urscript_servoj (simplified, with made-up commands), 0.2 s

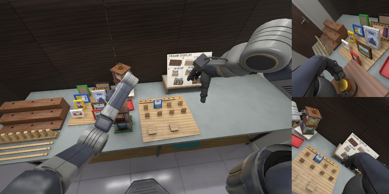R joints 70 94 -52 123 84 -97 51, 399 -241 568, 0 0 -100, 100 0 0, 96, tips 15 -12 123, 21 106 124, 4 106 125, -13 107 122, -28 104 102. L joints -12 50 -23 55 -20 -110 96, 588 123 303, 1 0 -100, -25 -97 -1, 32, tips 16 -24 124, 25 -69 125, 6 -71 125, -10 -41 57, -22 -41 52. Torso joints 811. Base. Head -7 48. Camera 112 -12 870, 66 -8 -75, -12 -99 0
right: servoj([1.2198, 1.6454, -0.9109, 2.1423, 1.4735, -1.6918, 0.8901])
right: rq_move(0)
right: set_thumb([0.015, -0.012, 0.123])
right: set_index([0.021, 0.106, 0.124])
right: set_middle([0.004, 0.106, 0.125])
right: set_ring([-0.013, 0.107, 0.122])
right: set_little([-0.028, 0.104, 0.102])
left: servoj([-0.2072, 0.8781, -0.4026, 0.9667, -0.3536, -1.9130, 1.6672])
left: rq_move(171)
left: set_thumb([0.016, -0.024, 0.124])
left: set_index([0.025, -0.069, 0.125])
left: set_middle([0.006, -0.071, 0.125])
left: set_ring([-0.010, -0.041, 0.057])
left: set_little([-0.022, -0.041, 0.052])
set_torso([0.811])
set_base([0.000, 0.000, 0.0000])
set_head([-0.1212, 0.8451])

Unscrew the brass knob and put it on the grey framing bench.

right: servoj([1.2171, 1.6478, -0.9106, 2.1451, 1.4742, -1.6931, 0.8961])
left: servoj([-0.0621, 0.7412, -0.5272, 1.2335, -0.2957, -1.7519, 1.3082])
left: rq_move(215)
left: set_thumb([0.015, -0.029, 0.122])
left: set_index([0.024, -0.068, 0.125])
left: set_little([-0.021, -0.041, 0.051])
set_base([0.000, 0.000, -0.0003])
